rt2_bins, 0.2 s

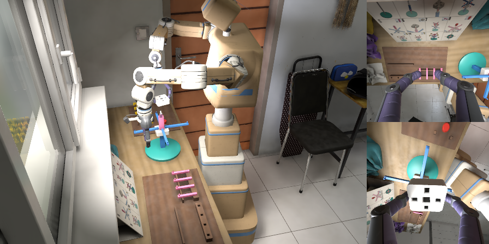R 350 -11 312, -10 21 -97, -92 -40 0, 65, tips 0 -43 146, 0 38 146. L 407 418 350, 1 0 -100, 21 -98 0, 27, tips 0 22 146, 0 -22 147. Base. Camera 292 1483 1177, -3 -82 -57, -100 4 -1

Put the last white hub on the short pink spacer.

0 131 160 135 129 130 102 154 128 128 128 128 128 128 128 128 128 128 128 128 199 128 128 128 128 128 128 128 128 128
